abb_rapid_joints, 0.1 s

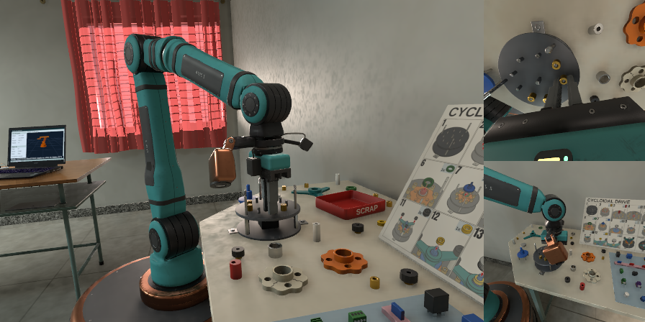R joints 37 -11 125 0 66 111, 421 -275 66, 0 0 -100, 52 -85 0, 13. Camera 490 -923 282, -19 97 -17, 98 18 -6
MoveAbsJ [37.4,-10.9,125.0,0.0,65.8,111.0], vmax, fine, tool0;
g_MoveTo 12.6;

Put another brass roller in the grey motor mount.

MoveAbsJ [37.4,-10.9,125.0,0.0,65.9,111.1], vmax, fine, tool0;
g_MoveTo 27.6;
